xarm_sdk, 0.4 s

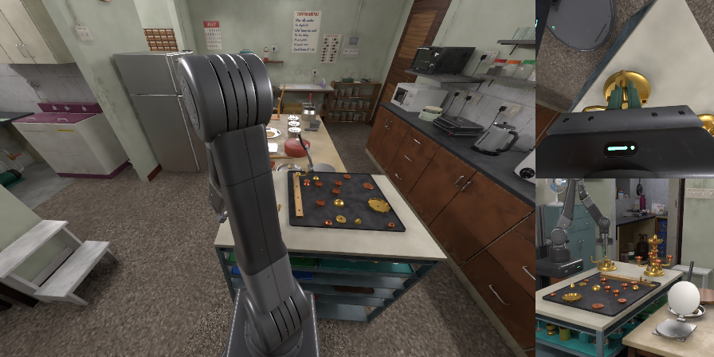R 362 113 75, 8 -9 -99, 70 72 -1, 9. Base. Camera -83 7 679, 79 6 -61, 7 -100 0
arm.set_servo_cartesian([361.8, 112.7, 74.9, -179.4, 7.0, 136.0])
arm.set_gripper_position(67)
base.move(0.0, 0.0, 0.0)

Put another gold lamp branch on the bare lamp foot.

arm.set_servo_cartesian([362.2, 112.6, 56.6, -179.4, 6.9, 135.9])
arm.set_gripper_position(0)
base.move(0.2, -0.1, 0.0)
